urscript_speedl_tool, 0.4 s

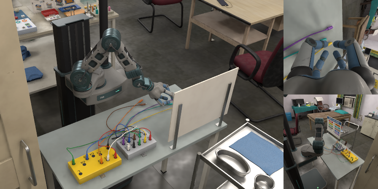R 221 1224 1617, 73 64 24, 65 -54 -53, 29, tips 0 -24 157, 24 0 157, 0 24 157, -24 0 157. Base. Camera 1289, 3 60 80, 100 -5 0

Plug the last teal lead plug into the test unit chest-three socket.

speedl(in_tool([-0.009, -0.033, 0.084, 0.01, 0.00, 0.00]), a=5)
rq_move(208)
set_thumb([0.000, 0.000, 0.000])
set_index([0.000, 0.000, 0.000])
set_middle([0.000, 0.000, 0.000])
set_ring([0.000, 0.000, 0.000])
set_base([0.000, 0.000, 0.000])
